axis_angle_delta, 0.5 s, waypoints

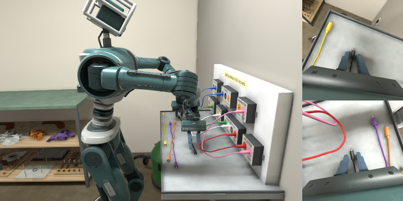R 421 -140 28, -1 -52 -86, -100 1 1, 25. L 393 285 27, -6 53 -85, 99 12 1, 24. Base. Camera 263 -964 507, -4 96 -29, 100 3 -4

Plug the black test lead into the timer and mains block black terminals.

right position: 0.2 0.1 -1.5; rotation: -0.06 -0.17 -0.98 0.3; gripper: 0.0
left position: 0.1 -0.1 -1.4; rotation: 0.12 -0.24 0.96 0.3; gripper: 0.2
base: 0.0 0.0 0.0
